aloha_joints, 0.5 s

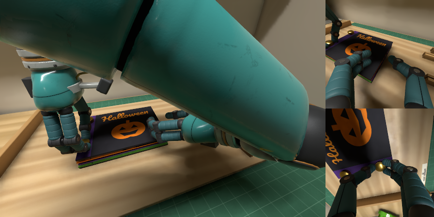R joints 99 21 -89 81 -88 75 90, 439 63 52, -1 0 -100, -98 18 1, 14, tips 0 -17 145, 12 13 146, -12 14 146. L joints 97 -16 -107 65 -139 108 46, 449 -115 55, 83 43 -37, 45 -89 -1, 38, tips 0 28 146, 12 -27 147, -12 -27 147. Torso joints 470. Base. Head -19 30. Camera 193 -29 245, 82 -28 -50, -32 -95 0
[1.702, -0.274, -1.872, 1.135, -2.421, 1.894, 0.800, 0.30, 0.000, 0.028, 0.146, 0.012, -0.027, 0.147, -0.012, -0.027, 0.147, 1.730, 0.368, -1.546, 1.412, -1.544, 1.304, 1.578, 0.11, 0.000, -0.017, 0.145, 0.012, 0.013, 0.146, -0.012, 0.014, 0.146, 0.470, 0.000, 0.000, 0.000, -0.324, 0.525]

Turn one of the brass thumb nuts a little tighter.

[1.690, -0.272, -1.878, 1.134, -2.423, 1.880, 0.807, 0.32, 0.000, 0.028, 0.146, 0.012, -0.027, 0.147, -0.012, -0.031, 0.148, 1.740, 0.366, -1.563, 1.409, -1.523, 1.291, 1.957, 0.00, 0.000, 0.008, 0.132, 0.012, -0.006, 0.137, -0.012, -0.007, 0.136, 0.471, 0.000, 0.000, 0.000, -0.324, 0.524]
